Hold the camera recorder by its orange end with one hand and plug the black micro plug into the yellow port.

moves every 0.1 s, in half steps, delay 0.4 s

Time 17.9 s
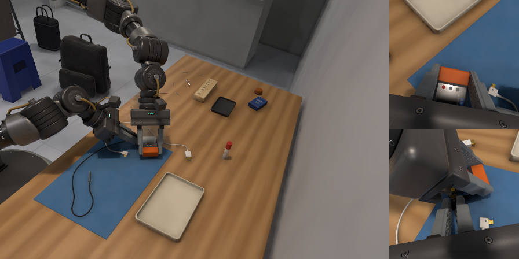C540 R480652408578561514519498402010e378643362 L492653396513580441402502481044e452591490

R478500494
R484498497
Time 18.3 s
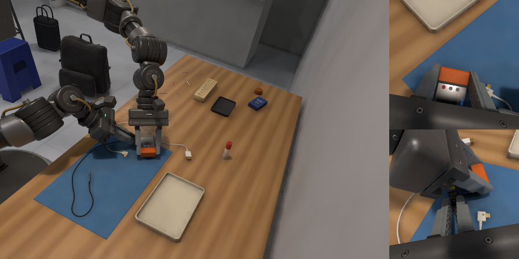C540 R477652408578561515520498402010e375645362 L490653396512580442402500480044e452591490

hold
hold
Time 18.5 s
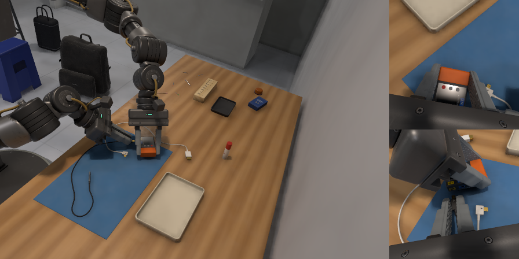C540 R475652407577562515520499402010e374646363 L490653396512580441402500480044e452591490

hold
R504500502
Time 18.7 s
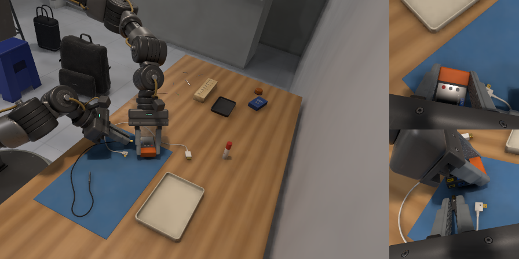C540 R474652407577562515521499402010e374647363 L490653396512580441402500480044e452591490

R508500502
R512500503
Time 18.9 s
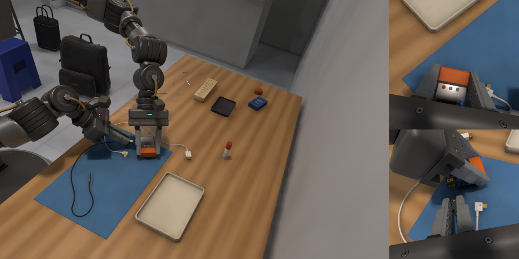C540 R474652407577562515520499402010e374646363 L490653396512580441402500480044e452591490

R514498503
R513498504
R513498504
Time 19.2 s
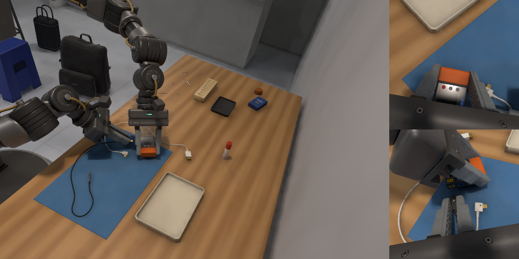C540 R475652407577562515521499402010e375646363 L490653396512580442402500480044e452591490

R512500503
R514498503
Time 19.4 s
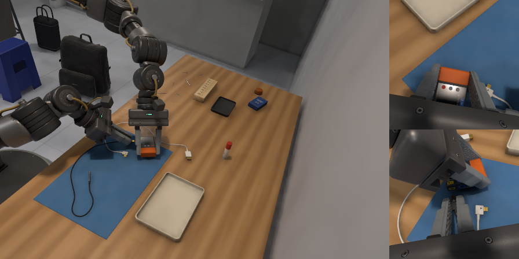C540 R476652407577562515520499402010e376645363 L490653396512580441402500480044e452591490

R514500503501502498500
R516498503500502496500
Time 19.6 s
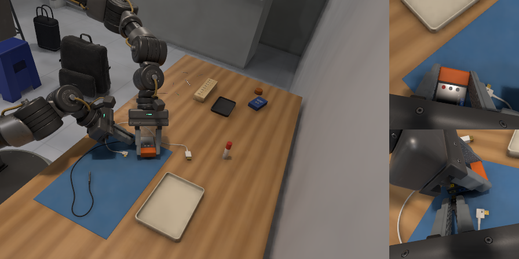C540 R477652408577562515521499402010e377645363 L490653396512580441402500480044e452591490

R516498503501502494500
R514498503501502494500
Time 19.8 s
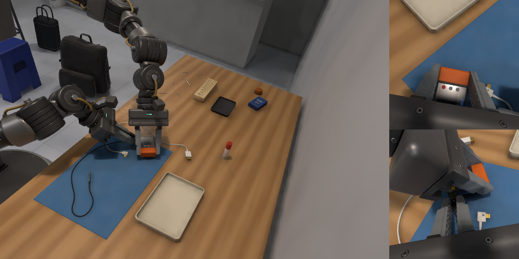C540 R479652408577562515521499402010e378644363 L491653396512580442402500480044e452591490

R511498501
hold
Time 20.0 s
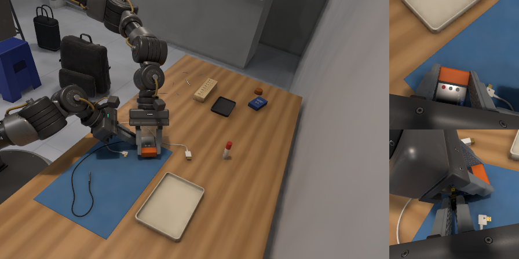C540 R480652408577562515520499402010e378643363 L491653396513580441402501480044e452591490

hold
R509498500
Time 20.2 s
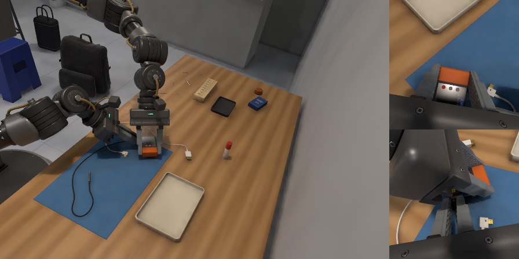C540 R481652409578561515519498402010e378643362 L492653396513580441402502480044e452591490

R513498500
R517498502500502496500
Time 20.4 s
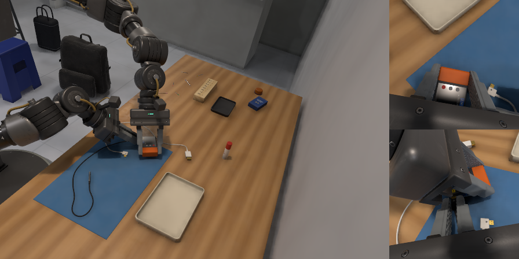C540 R481652409578561514519498402010e378643362 L492653396513580441402502480044e452591490

R517498502
R515498501500502496500
R515498501
hold
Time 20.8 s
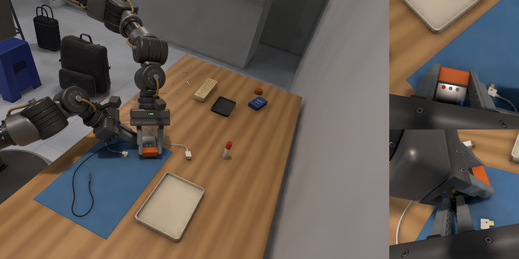C540 R482652409578560514519498402010e379642362 L492653396513580441402502481044e452591490

hold
R508498497
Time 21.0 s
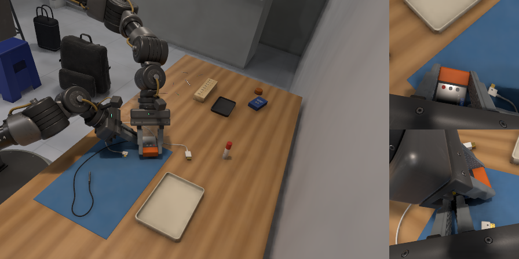C540 R482652409579560514519498402010e379642362 L492653396513580441402502481044e452591490

R502498496501500498500
R495498496501498503500
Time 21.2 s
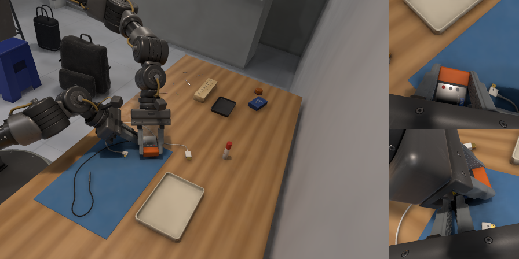C540 R482652409579560514519498402010e379642362 L492653396513580441402503481044e452591490

R491498496500498504500
R491498496500498504500
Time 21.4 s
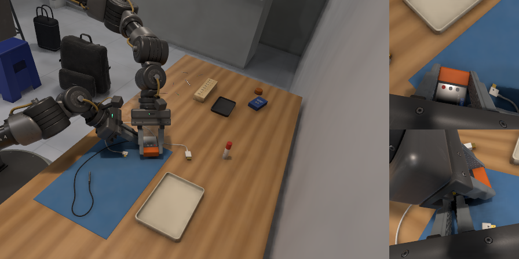C540 R482652409579560514519498402010e379642362 L492653396513580441402502481044e453591490

R491498496501498503500e497508512
hold
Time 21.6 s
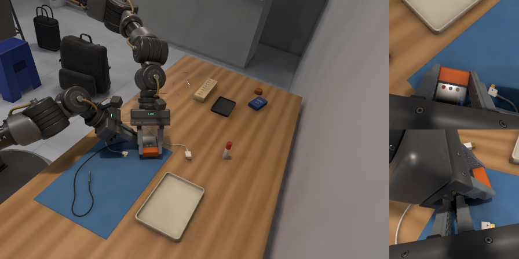C540 R482652409578561514520498402010e379642362 L492653396513580441402502481044e452591490

hold
hold
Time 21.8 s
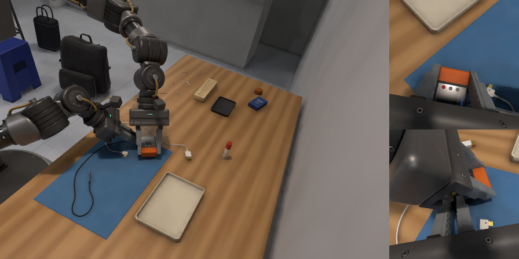C540 R481652408577562515520498402010e379642363 L491653396512580441402500480044e452591490

R500506500 L501506503
R500512500 L501512503
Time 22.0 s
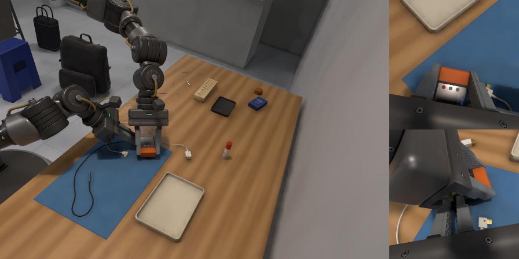C540 R480652408576563516521499402010e379643364 L490653396512580442402500479044e452591490

R502514501 L500514500
R503510499 L500510500
hold
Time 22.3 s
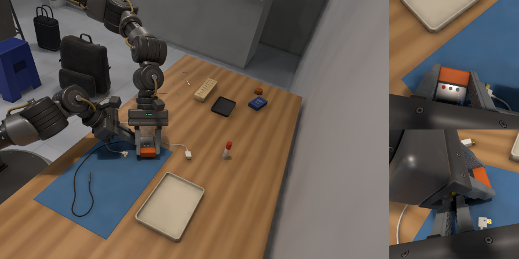C540 R480652408576562516521499402010e379643364 L490653396512580442402500479044e452591490

hold
R500500500498502499510 L498502499500500500510
